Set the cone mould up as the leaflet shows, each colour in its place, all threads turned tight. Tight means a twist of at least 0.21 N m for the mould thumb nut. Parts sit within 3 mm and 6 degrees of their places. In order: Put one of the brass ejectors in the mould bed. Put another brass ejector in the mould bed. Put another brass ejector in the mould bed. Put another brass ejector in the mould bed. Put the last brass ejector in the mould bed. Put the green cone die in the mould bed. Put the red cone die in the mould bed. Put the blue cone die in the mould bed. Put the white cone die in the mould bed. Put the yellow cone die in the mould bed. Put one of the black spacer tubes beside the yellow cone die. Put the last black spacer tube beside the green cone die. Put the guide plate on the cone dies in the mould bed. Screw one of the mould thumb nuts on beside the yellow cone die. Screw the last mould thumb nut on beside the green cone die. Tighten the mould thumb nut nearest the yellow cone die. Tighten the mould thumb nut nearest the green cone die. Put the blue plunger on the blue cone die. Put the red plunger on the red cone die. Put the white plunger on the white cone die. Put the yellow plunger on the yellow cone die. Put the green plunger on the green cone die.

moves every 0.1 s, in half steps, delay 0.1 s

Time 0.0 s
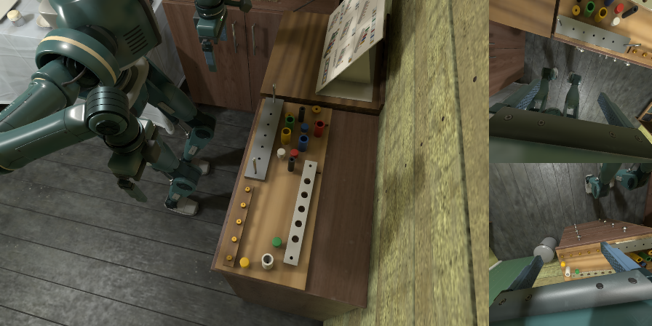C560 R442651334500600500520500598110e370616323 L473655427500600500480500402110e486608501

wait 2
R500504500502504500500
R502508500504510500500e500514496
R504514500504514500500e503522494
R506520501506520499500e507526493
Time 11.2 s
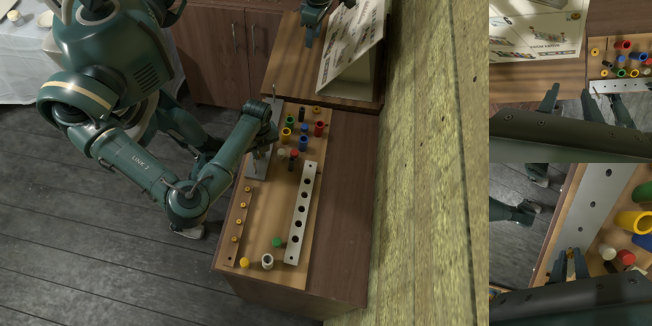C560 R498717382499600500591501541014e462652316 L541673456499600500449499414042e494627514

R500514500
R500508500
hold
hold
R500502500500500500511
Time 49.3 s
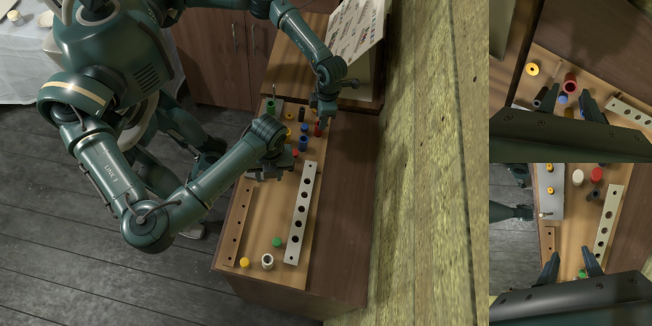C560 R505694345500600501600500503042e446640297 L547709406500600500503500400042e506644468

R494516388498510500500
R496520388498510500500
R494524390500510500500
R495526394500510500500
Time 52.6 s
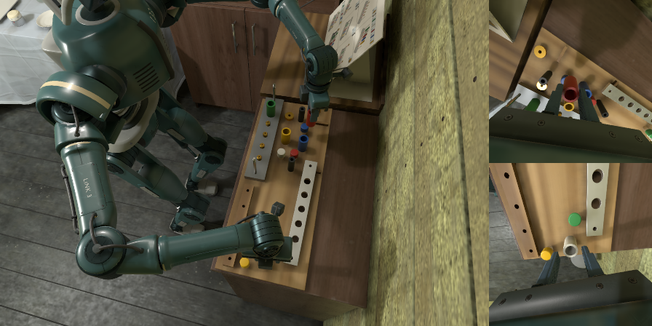C560 R503709302500600500599500490042e429644289 L537699406500600500512500401029e506638473

L388488494500472502500
L390506493500472502500
L398520492500472502500
L417536494500478502500
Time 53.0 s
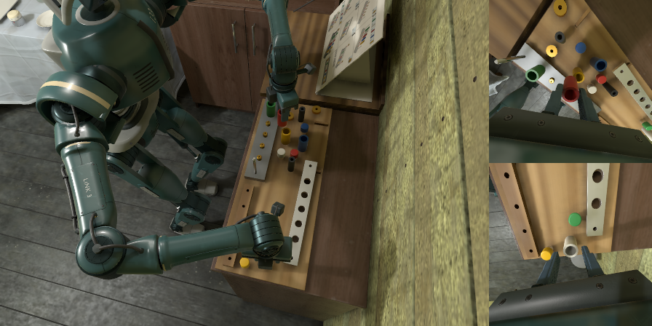C560 R503709302500600500599500490042e429644289 L511698404500600500534500406029e506637479

L443544495500484502500
L469542498
L490534499
L500518500500500500500
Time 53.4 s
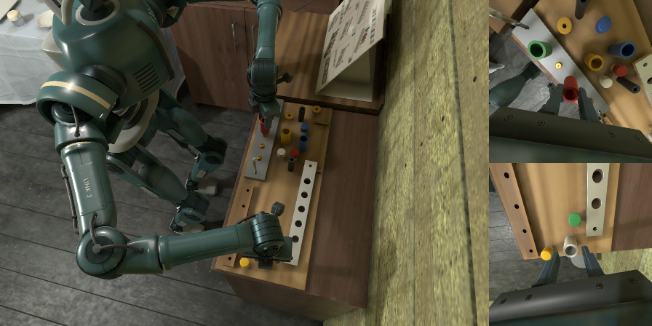C560 R503709302500600500599500490042e429644289 L503706404499600500541501409029e506642478

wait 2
L500500500
hold
L500504498
L500508498
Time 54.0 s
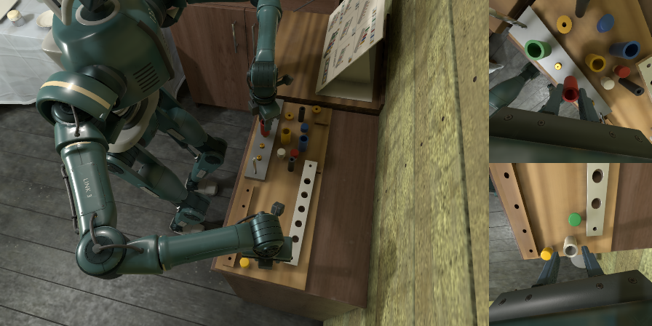C560 R503709302500600500599500490042e429644289 L503707404499600501541501409029e506642478

L500514500
L500518500
L500518500
L500514500
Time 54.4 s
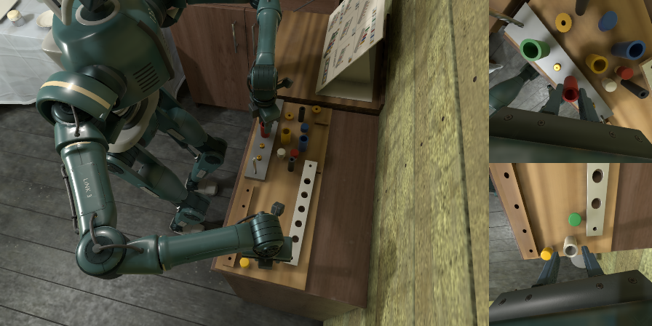C560 R503709302500600500599500490042e429644289 L503710403499600501541501409029e506644477

hold
hold
L500502500500500500510
hold
hold
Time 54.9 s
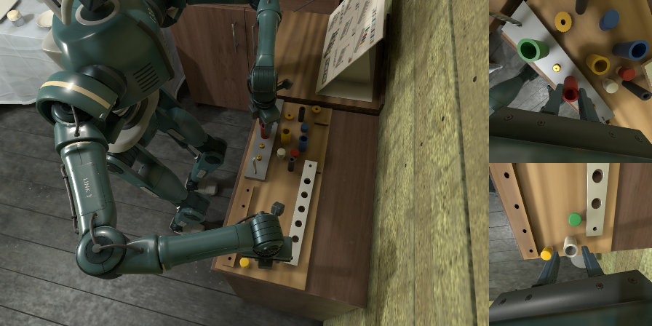C560 R503709302500600500599500490042e429644289 L503711404499600501541501409034e506644477

hold
L500496500
L500476500
L504454498500500500503
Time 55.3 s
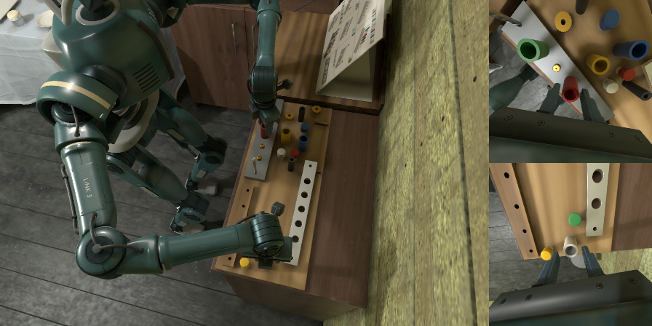C560 R503709302500600500599500490042e429644289 L503711404499600501541501409039e506644477

L521450491500496500500
L540460485500490500500
L564478478500484500500
L583492472500478500500
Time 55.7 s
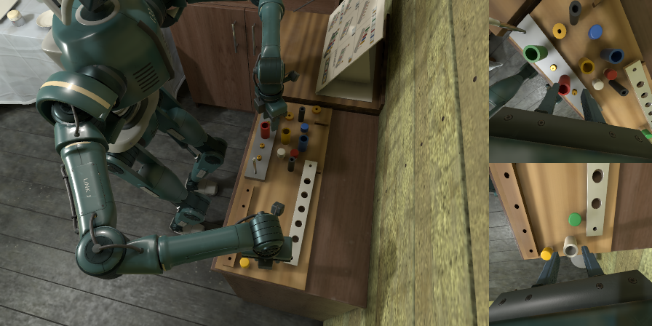C560 R503709302500600500599500490042e429644289 L509701401499600500545501411042e506640476

L589506469500476500500
L587514469500478500500
L575522473500482498500
L558528479500486498500
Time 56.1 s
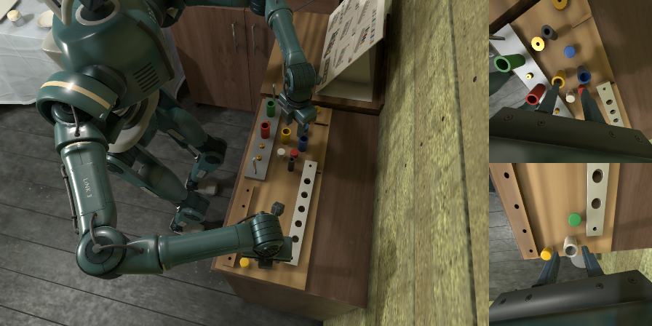C560 R503709302500600500599500490042e429644289 L529704394499600501560501420042e506641464

L531532490500492498500
L510530497
L500518500
L500506500
